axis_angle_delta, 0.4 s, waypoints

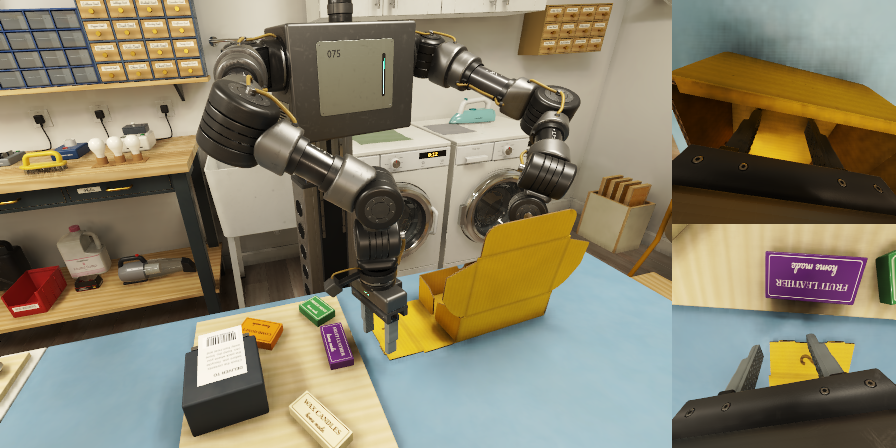R 541 -189 805, 8 -1 -100, -99 -8 -8, 60. L 542 127 779, 0 -21 -98, 99 -13 3, 60. Base. Camera 963 -462 1304, -81 37 -45, 44 90 -5

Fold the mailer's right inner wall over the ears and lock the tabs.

right position: 0.0 0.0 0.0
left position: 0.0 0.0 -1.4; rotation: -0.28 -0.96 -0.08 0.2
base: 0.0 0.0 0.0
